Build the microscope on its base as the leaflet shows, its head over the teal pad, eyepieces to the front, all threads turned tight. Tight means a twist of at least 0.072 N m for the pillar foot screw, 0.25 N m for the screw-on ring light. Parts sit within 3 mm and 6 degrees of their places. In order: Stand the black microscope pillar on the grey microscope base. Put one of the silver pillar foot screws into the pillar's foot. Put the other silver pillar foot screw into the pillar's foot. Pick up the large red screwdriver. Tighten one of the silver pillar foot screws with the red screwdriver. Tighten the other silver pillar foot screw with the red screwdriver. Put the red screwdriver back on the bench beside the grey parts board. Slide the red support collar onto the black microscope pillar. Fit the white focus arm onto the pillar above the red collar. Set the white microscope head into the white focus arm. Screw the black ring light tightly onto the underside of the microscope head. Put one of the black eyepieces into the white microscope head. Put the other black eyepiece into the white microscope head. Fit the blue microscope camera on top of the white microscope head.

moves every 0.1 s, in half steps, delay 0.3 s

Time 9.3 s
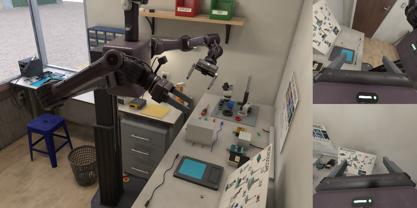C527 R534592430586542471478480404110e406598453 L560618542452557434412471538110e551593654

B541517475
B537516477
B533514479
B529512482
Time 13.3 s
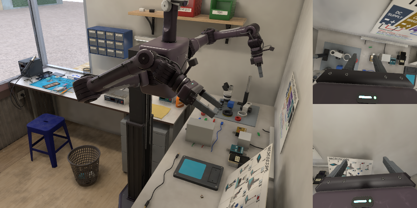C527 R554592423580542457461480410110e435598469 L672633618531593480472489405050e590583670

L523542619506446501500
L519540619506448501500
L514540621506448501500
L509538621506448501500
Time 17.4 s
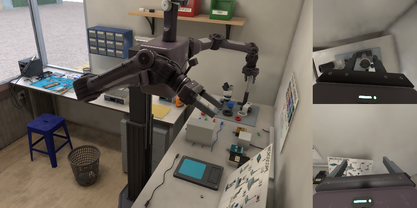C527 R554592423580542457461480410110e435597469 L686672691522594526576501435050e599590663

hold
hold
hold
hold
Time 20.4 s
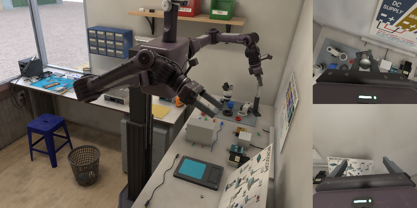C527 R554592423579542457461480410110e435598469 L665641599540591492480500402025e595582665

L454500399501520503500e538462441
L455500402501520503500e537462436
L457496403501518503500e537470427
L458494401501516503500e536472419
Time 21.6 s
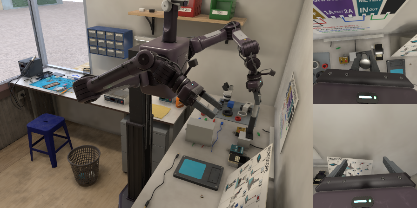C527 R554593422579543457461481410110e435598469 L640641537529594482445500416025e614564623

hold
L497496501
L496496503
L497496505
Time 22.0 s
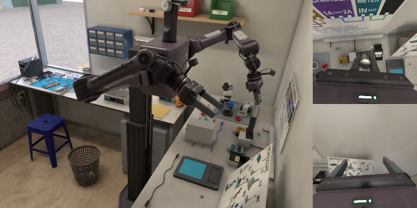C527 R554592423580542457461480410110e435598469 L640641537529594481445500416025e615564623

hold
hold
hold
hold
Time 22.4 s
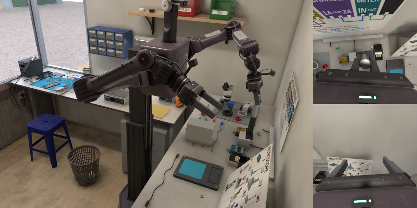C527 R554593423580542457461481410110e435598469 L640641537529594481445500416025e615564623

B499498501
B495491503
B490481506
B485471510
B481463512
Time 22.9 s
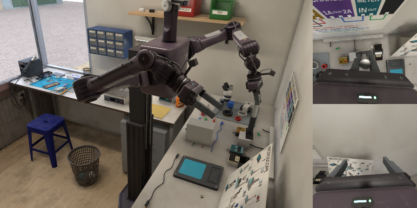C527 R554593423580543457461480410110e435598469 L640641537529594481446500416025e614564623

B477456514
B474451516
B473447518
B472444519
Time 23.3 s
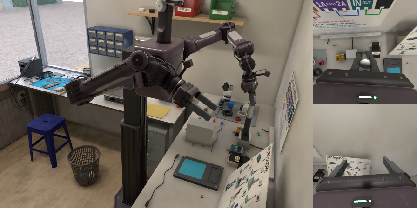C527 R546592415581542459464480409110e423598455 L628641532530594482448500414025e597564615

B472444519
B472446519
B474449517
B476454515
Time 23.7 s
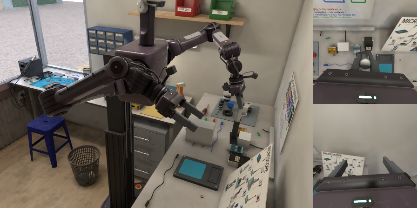C527 R535592402583542463469480407110e412598438 L611641523531594484453500412025e579564606

B479461513
B484468511
B488477508
B493487505
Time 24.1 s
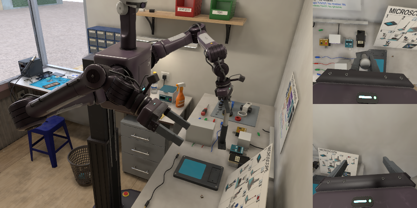C527 R524593387585542468474481405110e400598417 L593641512532594486457501410025e557564594

hold
hold
hold
hold
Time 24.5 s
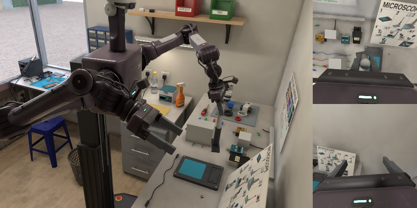C527 R519593380586542470476481405110e394597406 L585641507532594487460501408025e546564588

hold
hold
hold
hold
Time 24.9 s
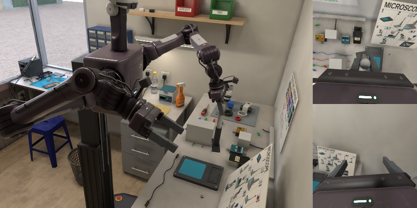C527 R520593381585543470477480405110e394598407 L586642508532594486460500408025e547564588

hold
L494508486500502500500
L486520462500506500500
L484536443499514502500
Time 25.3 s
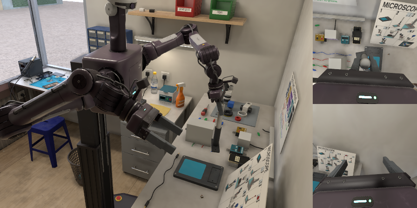C527 R519593380586542470476481405110e394598407 L585641507532594486460500409025e547564587

L487548433501520503500
L490554430501522503500
L497552434498522499500
L499544453498518499500
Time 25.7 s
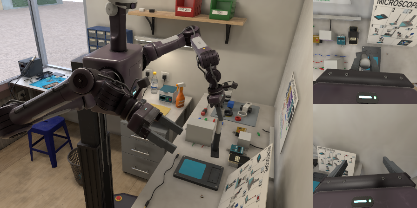C527 R519593381585542470476480405110e394598407 L584647499531594485455500411025e549566581

L498532472498512499500
L499516488
L496502498
hold
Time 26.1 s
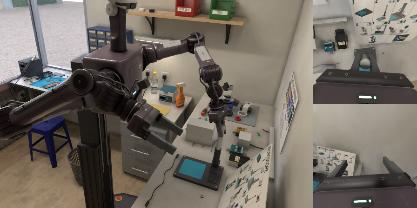C527 R519593380585543470476481405110e394598407 L583659485527594480441500419025e553572569

hold
hold
L499496502
hold
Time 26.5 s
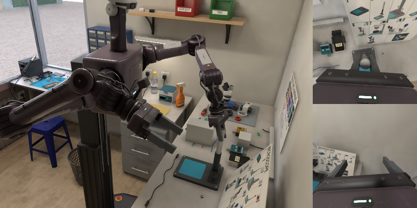C527 R519593381585542470476481405110e394598407 L583662483527594479439500420025e554574567

hold
hold
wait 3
L498506504
L498518504e502506492
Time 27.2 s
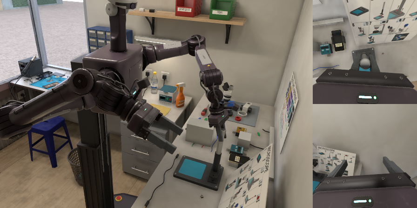C527 R519593380585542470476481405110e394598407 L583662482527594479439500420025e554574567

L498518504e502506487
L498510504
L496508503
L496506503
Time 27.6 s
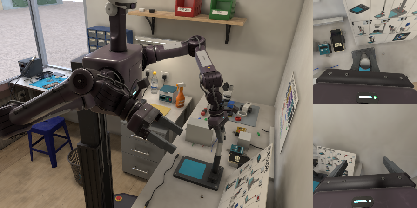C527 R519593380585542470476481405110e394598407 L583666482527594479440500420025e554575566

L496502503
hold
hold
hold
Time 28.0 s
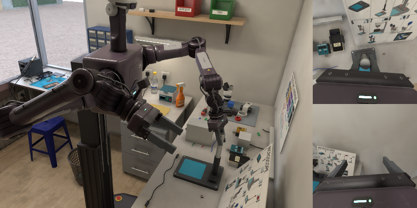C527 R519593380585542470476481405110e394598407 L583668482527594479439500420025e554576566

hold
L498494504
L497494505
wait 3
L499496502500500500512
hold
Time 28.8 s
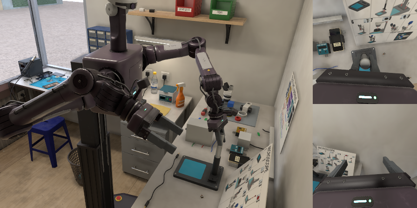C527 R519593380585542470476481405110e394598407 L583668483527594479439500420025e554576566

L496496503
hold
hold
hold
hold
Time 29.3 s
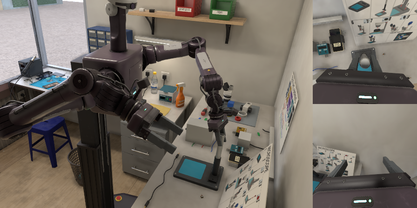C527 R519593380585542470476481405110e394598407 L583668482527594479439500420037e554576566

hold
hold
hold
hold
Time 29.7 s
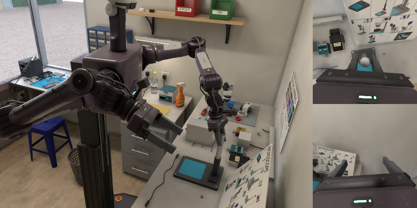C527 R519593381585542470476481405110e394598407 L583668483527594479439500420037e554576566

L491474509
L485450513
L481436515
L481436524501498498500
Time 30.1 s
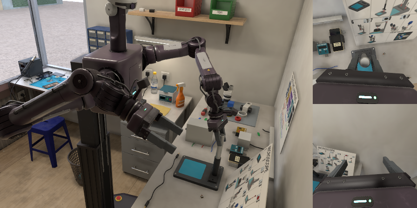C527 R519593380585542470476481405110e394598407 L583668483527594479439500420037e554576566

L492452556496490494500
L504474591494482490500e480488590
L513498614493478487500e473502603
L518514621493476487485e468518605
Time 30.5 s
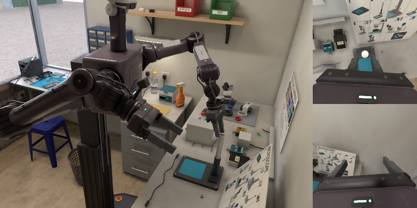C527 R519593381586542470476481405110e394598407 L579656486528594479440500420037e552570571

L521526620495476488500e463526596
L520530617496474487500
L523534614496470487500
L525536615496468487500
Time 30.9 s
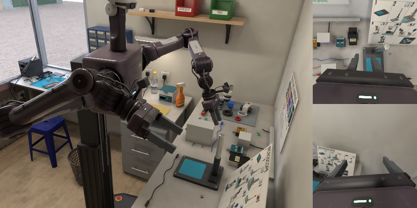C527 R519592381586542470477480405110e394598407 L583655512541589480455500410037e544572599

L527538616496466485500
L529540617498462486500e454530551
L530542615500460487500e458530539
L531542614501460485500e458538535
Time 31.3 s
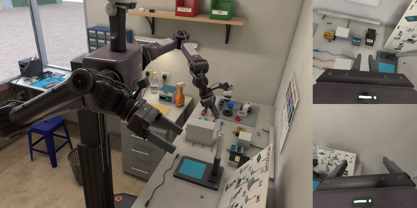C527 R519593381586542470477481405110e394598407 L589663537554584488477500403022e533581617

L530544615501458485500
L529544617503456486500
L528544614504458488500
L526544614504458488500
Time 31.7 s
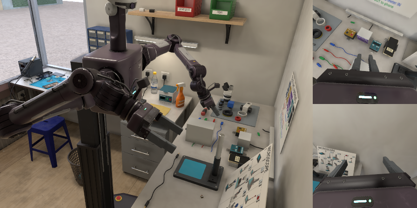C527 R519593381585542470476481405110e394597407 L595671560563578503504501400022e526587624

L526544614504458488500
L523544614504460491500
L520544613505462494500
L520544613505464494500
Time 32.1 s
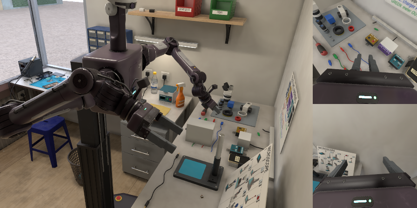C527 R519592381585542470476480405110e394597407 L602681585565572526536501407022e523591626

L519544610504468493500
L516546611505468494500
L517548609504472496500
L520548599504476497500
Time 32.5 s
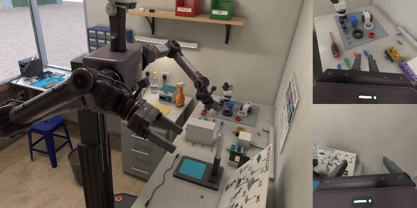C527 R519593381585542470476480405110e394597407 L608692611558567547562501422022e526595624

L518538576504482497500
L515528550502488496500
L507516526501492498500
L503504508
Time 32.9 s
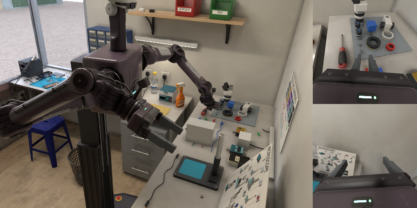C527 R519592381585542470476480405110e394597407 L613704637548562562579501439022e532603616

hold
L498498499
hold
hold
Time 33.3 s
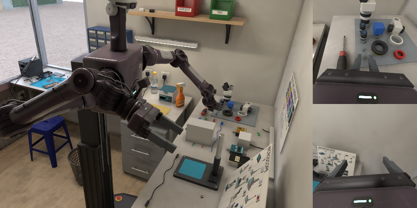C527 R519592381585542470476480405110e394598407 L615707642545561565582500443022e534606614

hold
hold
L499498497
hold
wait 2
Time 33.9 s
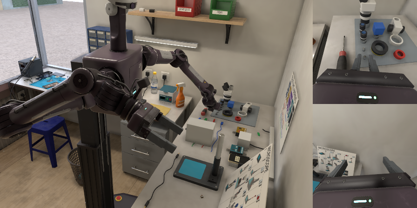C527 R519592381585542470476480405110e394598407 L615707642545561565582500443022e534606614

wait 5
L501518503e513510482
L505536507
L511536514
L513528522
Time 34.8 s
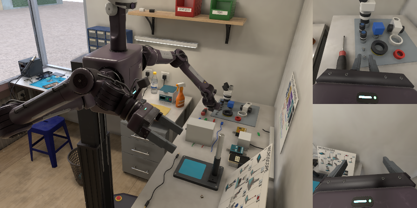C527 R519592381585542470476480405110e394598407 L616708642545561565582500443022e534606614

L512518521
L506512514
L504504506
L499500502
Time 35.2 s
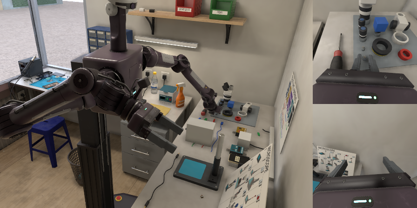C527 R519593381585543470476480405110e394598407 L619716646545561565582501443022e538612608

hold
L498498499500500500478
hold
hold
hold
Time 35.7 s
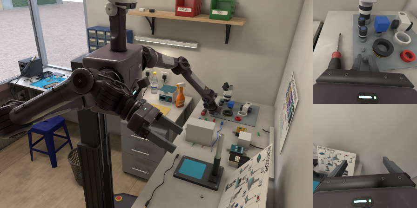C527 R519592381585542470476480405110e394598407 L620717647545562565582500443022e538615606

hold
hold
hold
hold
hold
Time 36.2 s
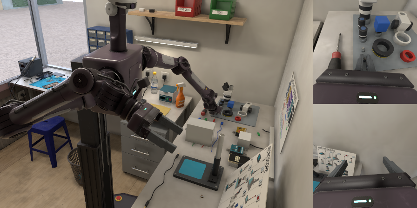C527 R519592381585542470476480405110e394598407 L619717647545562565582501443008e538615606

hold
L497488501
L497478501
L497472501
L498468495500502500500
L500456464501512498500
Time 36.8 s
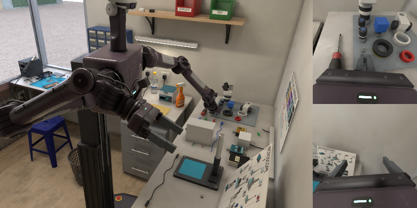C527 R519592381585542470476480405110e394598407 L619715647545562565582500443008e538613607

L501446431501522498500
L496440409500528500500e470456543
L492438395500530500500
L486440388500528500500
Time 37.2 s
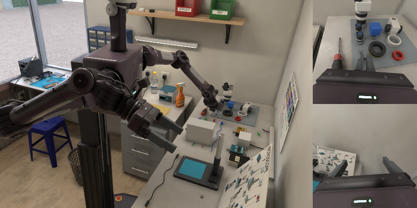C527 R519592381585542470476480405110e394598407 L620707642550561562578500437008e536607612

L483446386500528500500
L478450386500528500500
L472452386500528500500
L465456386500528500500e492484507
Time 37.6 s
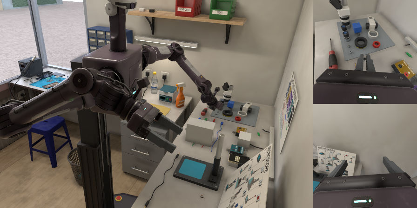C527 R519592381586542470476480405110e394598407 L617694618562561550562500422008e529598621

L461458386499526502500e500488504
L455464388499526502500e504492500
L452470389499526502500e510496494
L449474387499526502500e519500489
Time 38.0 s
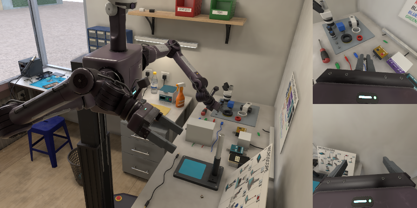C527 R519592381585542470476480405110e394598407 L610684593571562535544500410008e525594624

L444480389499526502500e526500479
L441486390499526502500e535502470
L439492389499524502500
L438500391499524502500
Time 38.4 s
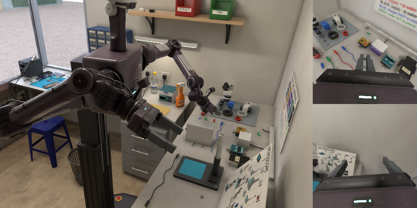C527 R519593381585542470476480405110e394597407 L599677568575563520525500403008e527593623

L436506390499524502500
L438512391499524502500
L441518390500522500500e545568424
L445526390500522500500e535568412
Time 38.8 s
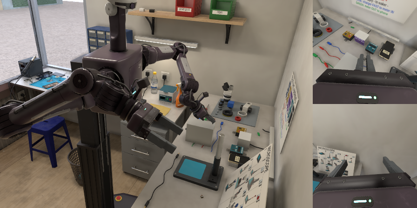C527 R519593381585542470476481405110e394598407 L586676543577564505506500400008e536596615

L451532388500522500500e531554411
L460540388500522500500e536524402
L469546388498520499500e540494388
L485552392499520497500
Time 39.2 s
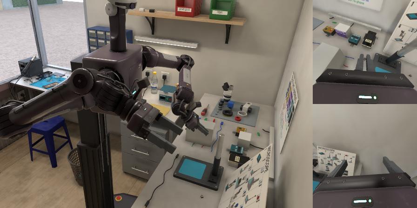C527 R519593381585543470476481405110e394598407 L572683515576564490487500401008e546613593

L496558395499520497500
L512566403499520497500
L525568414498518499500
L529558441498516499500
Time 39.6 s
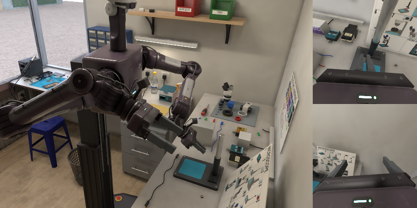C527 R519593380585542470476481405110e394597407 L568693493575563480474501403008e552612573

L524544470498512499500
L514526489
L506510501498502499500
hold
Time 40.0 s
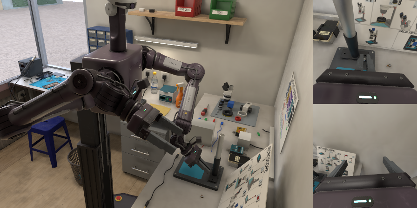C527 R519593380585543470476481405110e394597407 L573708476573562470462500408008e552606546

L501498503
hold
hold
hold
